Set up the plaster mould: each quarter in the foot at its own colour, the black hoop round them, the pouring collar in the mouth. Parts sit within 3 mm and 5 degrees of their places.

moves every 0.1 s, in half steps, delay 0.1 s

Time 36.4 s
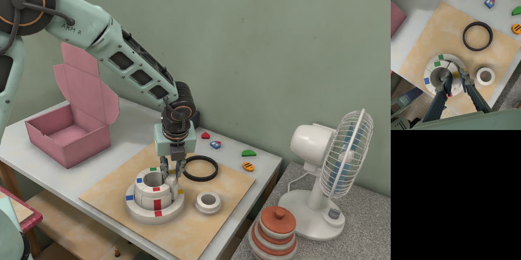C532 R490645423494595531598500522023e440520364

R493508499
R493508499502500501500
R494508498
R497508497
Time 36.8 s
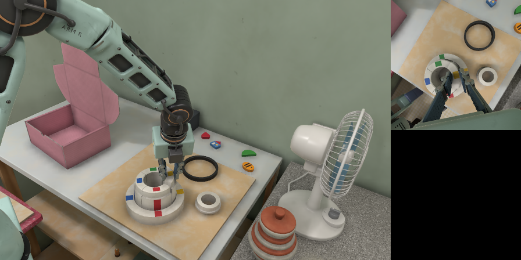C532 R488647423493595531598500522023e441520364

R497508500
R499510502
R500510500
R500510500
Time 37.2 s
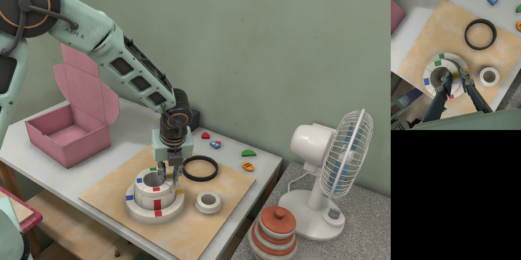C532 R488649423493595531598500522023e442521364

hold
hold
R500500500500500500520
hold
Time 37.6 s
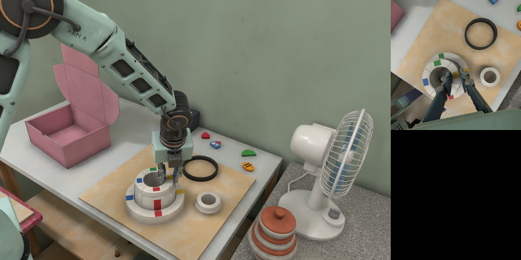C532 R488650423493595531598500522023e443521364

hold
hold
hold
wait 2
R500482497
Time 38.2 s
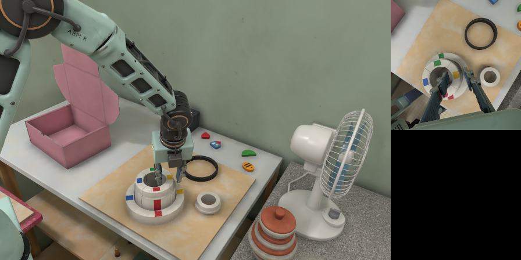C532 R488650423493595531598500522043e443521364

R503468497500500500540
R508464507500502500540
R516472522500506500540
R525484541497516500540
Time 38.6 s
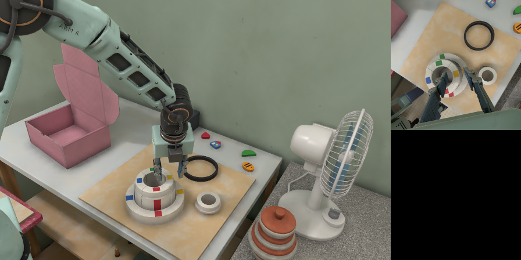C532 R489644423494595531598500521061e440519363

R531498556497526500540
R536506569498538499540
R540510573498548499540
R540514575501552498529
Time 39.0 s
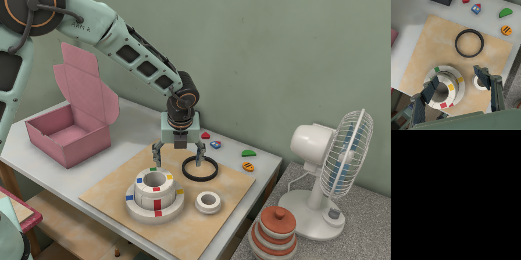C532 R496644436501595530600500498116e442523373

R540522573503552497500
R537532567503552497500e496532571
R535542563505552497500e493538574
R530550553508548497500
